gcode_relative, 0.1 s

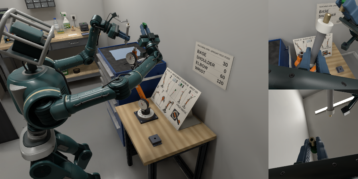R 640 7 652, 11 78 62, -99 4 13, 16. L 580 104 576, 79 -32 -51, -46 -88 -16, 14. Base. Camera 112 -945 904, 36 77 -52, 89 -45 -5

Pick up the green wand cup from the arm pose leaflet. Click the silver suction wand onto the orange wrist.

T1 G91 G1 X0.0 Y0.0 Z0.0 A0.0 B0.0 C0.0 S12.6
T2 G91 G1 X0.0 Y0.0 Z0.0 A0.0 B0.0 C0.0 S0.0
M100 (base) 1.2 5.6 -0.5
